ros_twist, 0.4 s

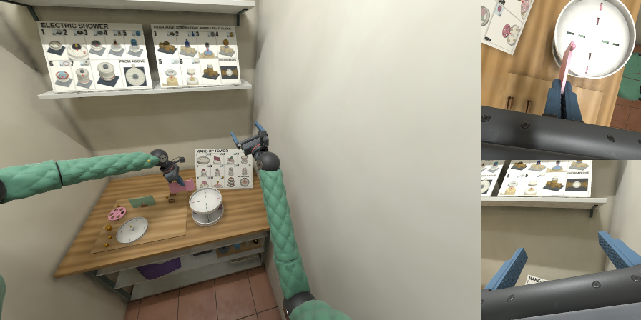R 816 47 1395, 85 48 24, 42 -87 26, 110. L 793 404 1051, 11 -35 -93, -95 -30 0, 4. Base. Camera 152 15 1714, 80 6 -59, 8 -100 0

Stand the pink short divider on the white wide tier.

right_twist: {linear: {x: 0.000, y: 0.000, z: 0.000}, angular: {x: 0.00, y: 0.00, z: 0.00}}
right_gripper: {position: 0.110}
left_twist: {linear: {x: -0.037, y: -0.231, z: 0.026}, angular: {x: 0.00, y: 0.00, z: 0.01}}
left_gripper: {position: 0.000}
cmd_vel: {linear: {x: 0.000, y: 0.000}, angular: {z: 0.000}}
